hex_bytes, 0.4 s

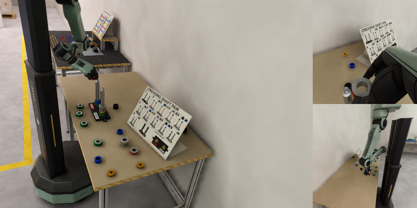R -351 675 1416, 23 85 47, 90 0 -44, 27, tips 20 24 149, 19 86 150, 8 54 75, -13 52 68. Base. Camera 947, 7 51 86, 99 -13 0

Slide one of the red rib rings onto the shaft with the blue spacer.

95A81E9767FA7F780AE69800800800800800800800800800800800800800800800
